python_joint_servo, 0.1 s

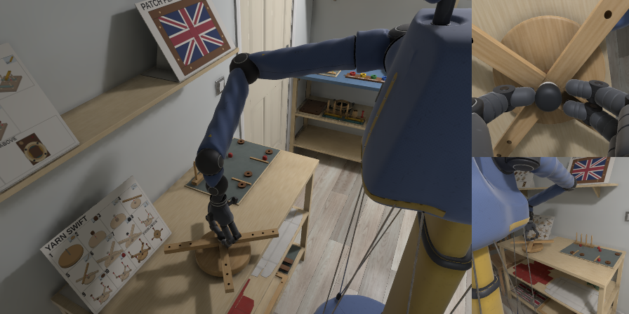R joints 80 4 -112 93 -69 -11 32, 627 149 99, 0 -1 -100, -83 55 0, 36, tips 0 -30 159, 15 28 160, -15 28 160. Torso joints 943. Base. Camera 282 994 1112, 25 -78 -58, -96 -28 -4
arm.servo_j([1.402, 0.073, -1.946, 1.621, -1.204, -0.188, 0.559])
arm.gripper.move(0.036)
arm.move_thumb(0.000, -0.030, 0.159)
arm.move_index(0.015, 0.028, 0.160)
arm.move_middle(-0.015, 0.028, 0.160)
torso.move(0.943)
base.move(0.000, 0.000, 0.000)

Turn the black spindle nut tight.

arm.servo_j([1.447, 0.056, -2.004, 1.632, -1.149, -0.151, 0.130])
arm.gripper.move(0.035)
arm.move_thumb(0.000, -0.029, 0.159)
torso.move(0.941)
